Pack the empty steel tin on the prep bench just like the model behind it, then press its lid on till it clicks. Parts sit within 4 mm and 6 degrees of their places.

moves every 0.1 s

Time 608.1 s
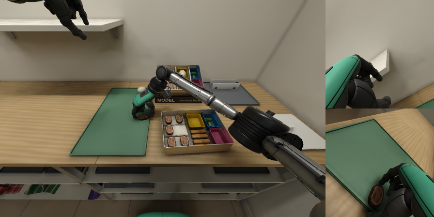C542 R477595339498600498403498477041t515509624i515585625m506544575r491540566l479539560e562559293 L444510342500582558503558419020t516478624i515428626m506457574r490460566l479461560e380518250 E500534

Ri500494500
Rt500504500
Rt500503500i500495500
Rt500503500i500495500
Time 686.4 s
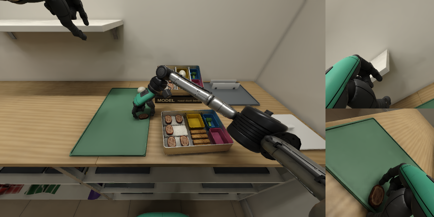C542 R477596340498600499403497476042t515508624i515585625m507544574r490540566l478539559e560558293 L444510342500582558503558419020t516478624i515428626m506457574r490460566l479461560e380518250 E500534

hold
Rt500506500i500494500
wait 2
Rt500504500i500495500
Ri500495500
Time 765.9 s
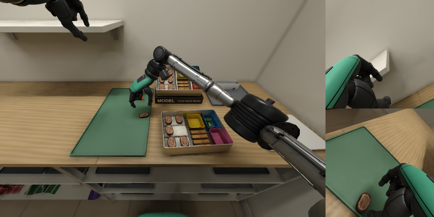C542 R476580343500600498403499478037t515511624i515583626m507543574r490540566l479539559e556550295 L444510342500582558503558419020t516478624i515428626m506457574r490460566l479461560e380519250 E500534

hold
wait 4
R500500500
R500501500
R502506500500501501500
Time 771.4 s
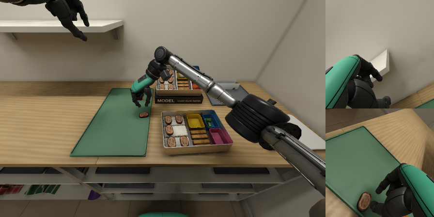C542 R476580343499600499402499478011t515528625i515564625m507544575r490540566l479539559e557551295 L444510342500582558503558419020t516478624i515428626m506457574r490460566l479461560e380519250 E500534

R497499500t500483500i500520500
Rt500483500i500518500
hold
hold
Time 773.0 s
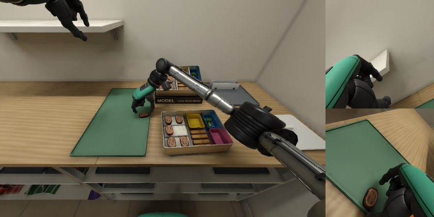C542 R477591344498600499402498478041t515508625i515585625m507544575r490540566l479539559e558556294 L444510342500582558503558419020t516478624i515428626m506457574r490460566l479461560e380519250 E500534

R500518499
R500513500
hold
R500502500
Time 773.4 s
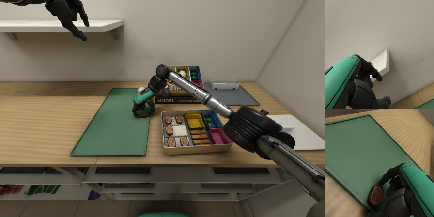C542 R477596344498600499402498478041t515508625i515585625m507544575r490540566l479539559e558558293 L444510342500582558503558419020t516478624i515428626m506457574r490460566l479461560e380519250 E500534

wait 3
R500501499t500502500i500497500
Rt500504500i500495500
hold
Rt500503500i500495500
Rt500498500
Ri500495500
hold
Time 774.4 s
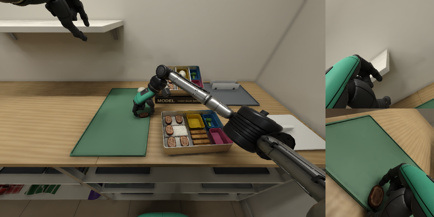C542 R477596343497600499402497478039t515509625i515582625m507544575r490540566l479539559e558558293 L444510342500582558503558419020t516478624i515428626m506457574r490460566l479461560e380519250 E500534

Ri501495500
hold
Rt500499500i501495500
hold
Ri500495500
Rt500499500
Ri500495500
hold
Rt500499500i500495500
Ri501495500
Ri501495500
R501501501i501494500
Rt500499500
Rt501500500i500499500
Rt500502500i500497500m500500499r500501499l500500499
Rm500500498r500501498l500501499
Rt500502500m500500497l500501498
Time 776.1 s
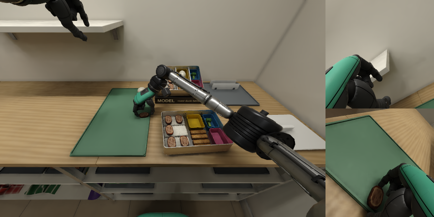C542 R476596343497600499402497478037t515509625i515578626m507544573r490541565l479539558e558558293 L444510342500582558503558419020t516478624i515428626m506457574r490460566l479461560e380519250 E500534

Rt500502500
Rr500500499
hold
Rt500501500i501496500
Ri501496499
hold
Rt500501500
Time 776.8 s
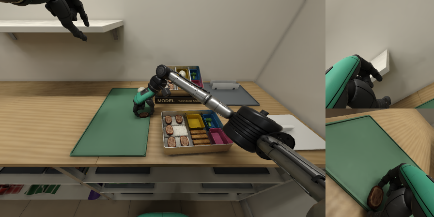C542 R477596343497600499402497478035t515510625i515578625m507544572r490541564l479540557e558558293 L444510342500582558503558419020t516478624i515428626m506457574r490460566l479461560e380519250 E500534

Ri500496500
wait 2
R501495500
R501488500
R501479500501500499500
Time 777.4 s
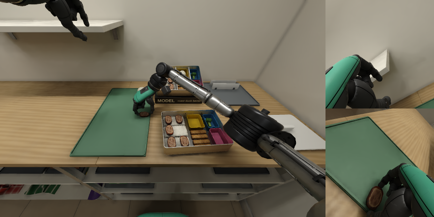C542 R477593343498600499402498478034t515511625i515576625m507544572r490541564l479540557e558557293 L444510342500582558503558419020t516478624i515428626m506457574r490460566l479461560e380519250 E500534

R500473500
R500476500500500499500t500502500i500497500e499485504
R499487499
Rt500500499i500499500m500500503r500500502l500499502
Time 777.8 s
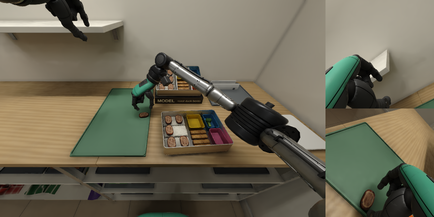C542 R477585343499600499402499478031t515512625i515573625m507544572r490541564l479540557e558553295 L444510343500581558503558419020t516478624i515428626m506457574r490460566l479461560e380519250 E500534

Rt500505500i500495500
Rt500505500i500495500
Rt500506500i500495500
Rt500505500i500495500
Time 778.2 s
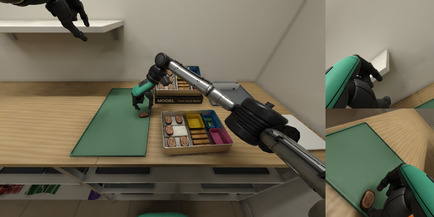C542 R477585343499600499402499478023t515518624i515568625m507543574r490541566l478539559e558553295 L444510343500582558503558419020t516478624i515428626m506457574r490460566l479461560e380519250 E500534

Rt500505500i500495500
Rt500505500i500495500
R500499500t500505500i501494500
R500496500t500505500i501494500
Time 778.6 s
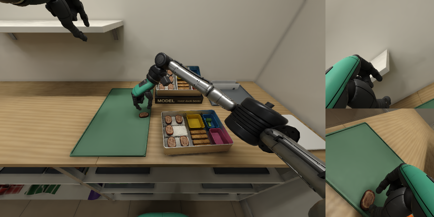C542 R477585343499600499402499478014t515523624i516561626m507544574r490541566l478539559e558553295 L444510343500582558503558419020t516478624i515428626m506457574r490460566l479461560e380519250 E500534

R500492500t500505500i501494500
R500488500t499505500i500494500
R500487499t499502500i499505500
R499491500500501500500t500495500i499515500
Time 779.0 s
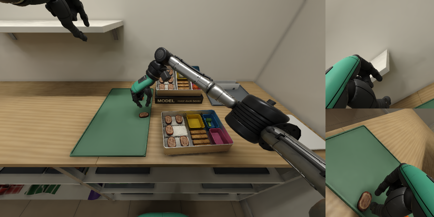C542 R477581343499600499402499478009t515528625i516559626m507544574r490541566l478539559e557551295 L444510343500582558503558419020t516478624i515428626m506457574r490460566l479461560e380519250 E500534

R497496500t500488500i499521500
Rt500484500i499521500
R499500500t500485500i500516500
hold
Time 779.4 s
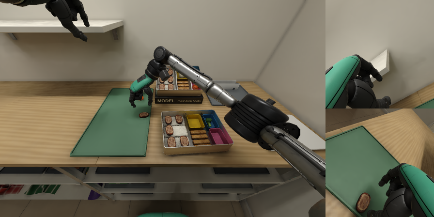C542 R476581343499600499402499479038t515511625i515583626m507544574r490541566l478539559e557551295 L444510343500582558503558419020t516478624i515428626m506457574r490460566l479461560e380519250 E500534

R500500500
hold
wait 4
R502506500500501500500
R504512500500501501500
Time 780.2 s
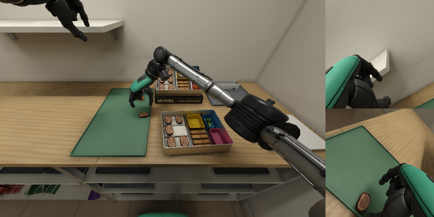C542 R476581344499600499402499479042t515508625i515585626m507544574r490541566l478539559e557551295 L444510343500582558503558419020t516478624i515428626m506457574r490460566l479461560e380519250 E500534

R504519500
R502522500
R500524499
R500524499
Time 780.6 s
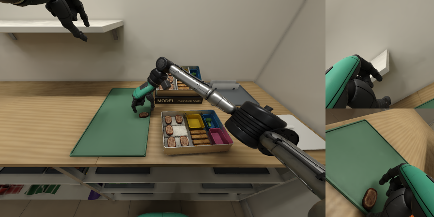C542 R477590344498600499402498480042t515508625i515585626m507544574r490541566l478539559e558556294 L444510343500582558503558419020t516478624i515428626m506457574r490460566l479461560e380519250 E500534

R500519500
R500513500
hold
R500502499
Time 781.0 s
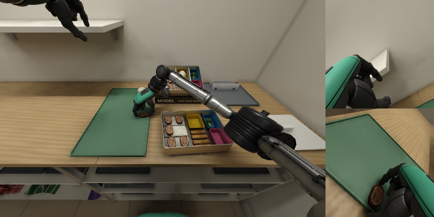C542 R477596344498600499402498480042t515508625i515585626m507544574r490541566l478539559e558558293 L444510343500582558503558419020t516478624i515428626m506457574r490460566l479461560e380519250 E500534

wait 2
R500500500i500500499
Rt500503500
Rt500505500i500496500
Rt500504500i500494500
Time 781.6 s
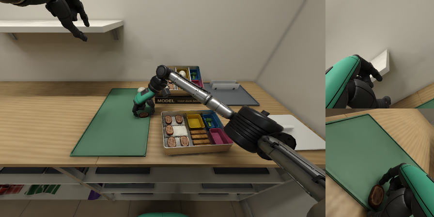C542 R477596344498600499402498480038t515511625i515585625m507544574r490541566l478539559e558559293 L444510343500582558503558419020t516478624i515428626m506457574r490460566l479461560e380519250 E500534

R500499500t500503500
Rt500503500i500495500
Ri500495500
Rt500503500i500495500
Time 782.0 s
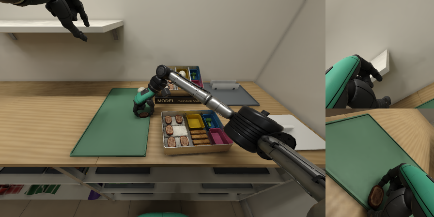C542 R477596344498600499402498480033t515513625i515579625m507544574r490541566l478539559e558558293 L444510343500582558503558419020t516478624i515428626m506457574r490460566l479461560e380519250 E500534

Rt500499500i500499500
Rt500501500i500499500m500500499
Rm500500498r500500499l501501499
Rt500502500i500498500r500500498
Rm500500498l500501498
Rl500500499
R500499500i500497500
R500494500
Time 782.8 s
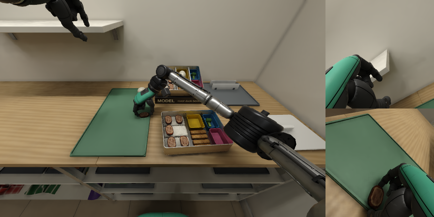C542 R477596344498600499402498480033t515513625i515579625m507544572r491541564l479540558e558558293 L444510343500582558503558419020t516478624i515428626m506457574r490460566l479461560e380519250 E500534

R500488500t500502500
R500479500500500499500t500503500
R500475500i500497500
R500481500t500503500
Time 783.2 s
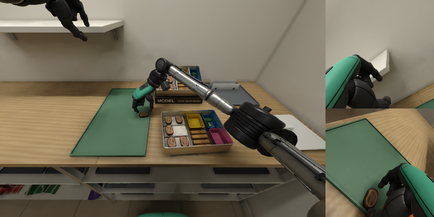C542 R477588344499600499402499480029t515516625i515576625m507544572r491541564l479540558e558555294 L444510343500582558503558419020t516478624i515428626m506457574r490460566l479461560e380519250 E500534

Ri500497500
Rt500503500i500497500m499500503r500500502l500499502
Rt500505500i500495500
Rt500505500i500495500l500500502
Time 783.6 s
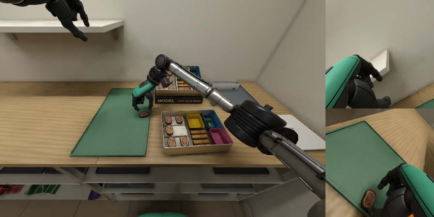C542 R477587344499600499402499480024t515519625i515572625m506543574r491540565l479539559e558554294 L444510343500582558503558419020t516478624i515428626m506457574r490460566l479461560e380519250 E500534

Rt500506500i500495500
Rt500506500i500494500
Rt500505500i500494500
R500498499t500506500i500494500
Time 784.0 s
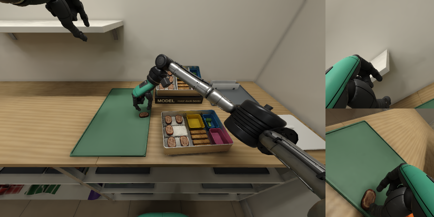C542 R477587344499600499402499480014t515526625i515566626m506543574r491541566l479539560e558554294 L444510343500582558503558419020t516478624i515428626m506457574r490460566l479461560e380519250 E500534

R500494499t500506500i501494500
R500490500t500506500i501494500
R500485500t500506500i501494500
R499484500t500498500i499504500
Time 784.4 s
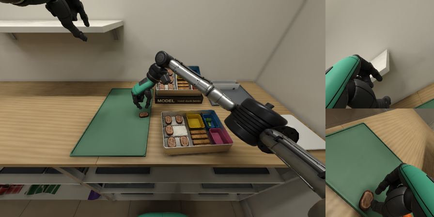C542 R477583344499600499402499480004t515533625i516559626m506544575r491541566l479539560e557553295 L444510343500582558503558419020t516478624i515428626m506457574r490460566l479461560e380519250 E500534

R498490500500498499500t500490500i499512500
R497496500500497499500t500484500i499518500
R497500500t500482500i500519500
R499500500t500484499i500516499
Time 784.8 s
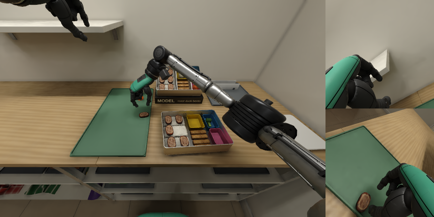C542 R476580344500600499403500477026t515519625i515575626m506544575r491541566l479539560e555551295 L444510343500582558503558419020t516478624i515428626m506457574r490460566l479461560e380519250 E500534

hold
hold
hold
hold
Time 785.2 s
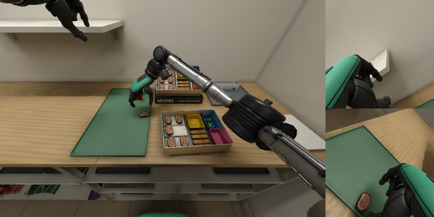C542 R476580344500600499403500477041t515509624i515585625m506544575r491541566l479539560e555551295 L444510343500582558503558419020t516478624i515428626m506457574r490460566l479461560e380519250 E500534

hold
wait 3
R502506500500501502500
R503513500
R503519500499501502500
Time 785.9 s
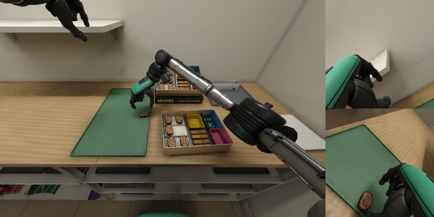C542 R477584344498600499402498478041t515509624i515585625m506544575r491541566l479539560e557553295 L444510343500582558503558419020t516478624i515428626m506457574r490460566l479461560e380519250 E500534

R501522500
R501524500
R500523500
R500518500
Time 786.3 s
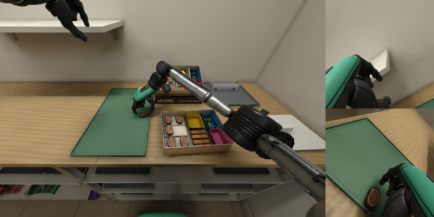C542 R477593344497600498402497479041t515509624i515585625m506544575r491541566l479539560e557558294 L444510343500582558503558419020t516478624i515428626m506457574r490460566l479461560e380519250 E500534

R500513499
R500506499
R500502500
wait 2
Rt500505500i500496500
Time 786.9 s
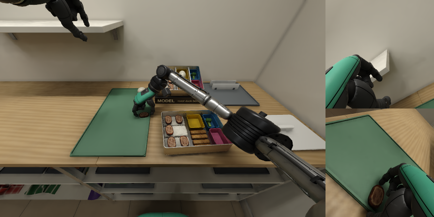C542 R477596344497600498402497479041t515509624i515585625m506544575r491541566l479539560e557559293 L444510343500582558503558419020t516478624i515428626m506457574r490460566l479461560e380519250 E500534

Rt500507500i500494500
hold
Rt499500500i500495500
Rt500499500i500495500
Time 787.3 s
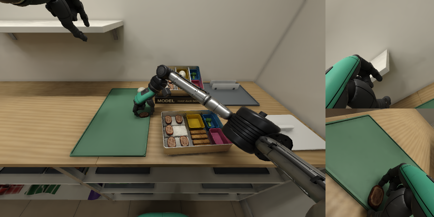C542 R477596344497600498402497479034t515512624i515579625m506544575r491541566l479539560e557559293 L444510343500582558503558419020t516478624i515428626m506457574r490460566l479461560e380519250 E500534

hold
Rt500502500i500499500m500500499l500500499
Rm501500498r499500499
Rt500504500i500499500l500500498
Rm500500498r500500498
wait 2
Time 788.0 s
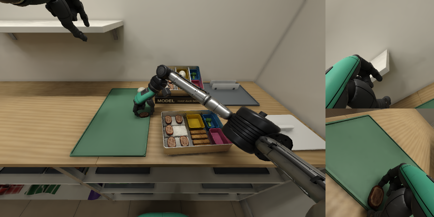C542 R477596344497600498402497479034t515513624i515579625m506544572r490540564l478539558e557559293 L444510343500582558503558419020t516478624i515428626m506457574r490460566l479461560e380519250 E500534

R500494500m500500499
R500487500501500499500
R500478500i500498500l501500499
R500474499500500498500t500502500i500498500
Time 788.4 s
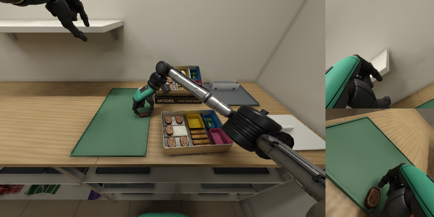C542 R477591344498600499402498479031t515515624i515577625m506544571r490540564l479539558e557557294 L444510343500582558503558419020t516478624i515428626m506457574r490460566l479461560e380519250 E500534

R500477499i500498500e499486504
Rt500503500i500498500m500500503r500500503l500500502
R500497500t500504500i500496500
Rt500504500i500496500l500500502
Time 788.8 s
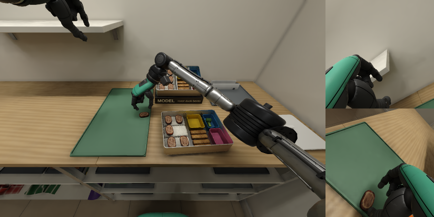C542 R477585344499600499402499479027t516518624i515574625m506544573r490540566l479539559e557554295 L444510342500582558503558419020t516478624i515428626m506457574r490460566l479461560e380519250 E500534

Rt500504500i500496500
Rt499504500i499496500
Rt499504500
Rt500504500i500496500
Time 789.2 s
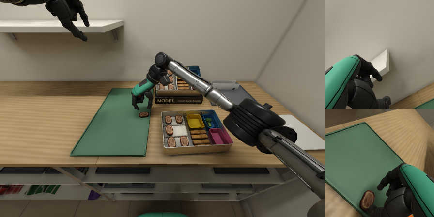C542 R477585344499600499402499479020t515522624i515570625m506544574r490540566l479539559e557553295 L444510342500582558503558419020t516478624i515428626m506457574r490460566l479461560e380519250 E500534

Rt500504500i500496500
R500499500t500504500i500496500
R500495500t500504500i500496500
R500491500t500504500i500496500
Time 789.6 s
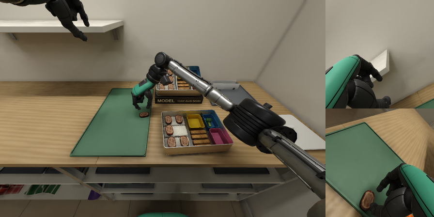C542 R477585344499600498402499479013t515527624i515566625m506544574r490540566l479539559e557553295 L444510342500582558503558419020t516478624i515428626m506457574r490460566l479461560e380519250 E500534

R500488499t500504500i500496500
R500488499t500495500i500506500
R499491500t500488500i500513500
R498496501500499500500t500483500i500518500
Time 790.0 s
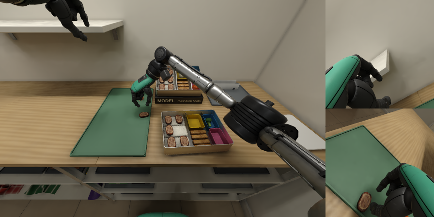C542 R477580344499600499402499479017t515524624i515569625m506544574r490540566l479539559e556551295 L444510342500582558503558419020t516478624i515428626m506457574r490460566l479461560e380519250 E500534

R498500501t500484500i500516500
hold
hold
hold
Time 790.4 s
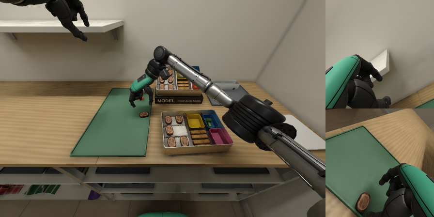C542 R476581344499600499402499478040t515509624i515585625m506544574r490540566l479539559e555551295 L444510342500582558503558419020t516478624i515428626m506457574r490460566l479461560e380519250 E500534

hold
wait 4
R502505499500501501500
R504512499
R503519499500501501500
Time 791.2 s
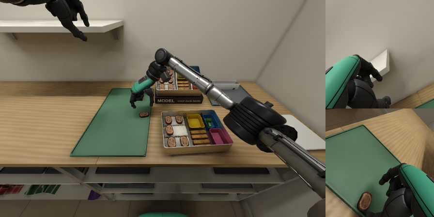C542 R477583344498600498402498479041t515509624i515585625m506544574r490540566l479539559e557553295 L444510342500582558503558419020t516478624i515428626m506457574r490460566l479461560e380519250 E500534

R501522500
R500524500
R500523500
R500519500
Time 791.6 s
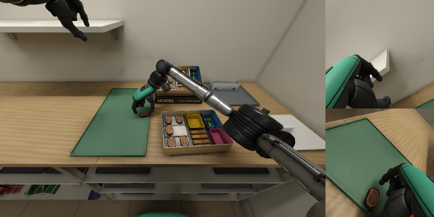C542 R477592344498600498402498479041t515509624i515585625m506544574r490540566l479539559e557557293 L444510342500582558503558419020t516478624i515428626m506457574r490460566l479461560e380519250 E500534

R500513500
R500506500
hold
hold
Rt500506500i500495500
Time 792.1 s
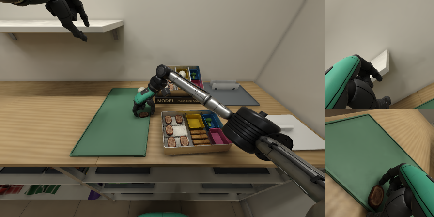C542 R477596344498600498402498479041t515509624i515585625m506544574r490540566l479539559e557559293 L444510342500582558503558419020t516478624i515428626m506457574r490460566l479461560e380519250 E500534

hold
Rt500506500i500495500
R501500500t500504500i500495500
Rt500498500i500495500
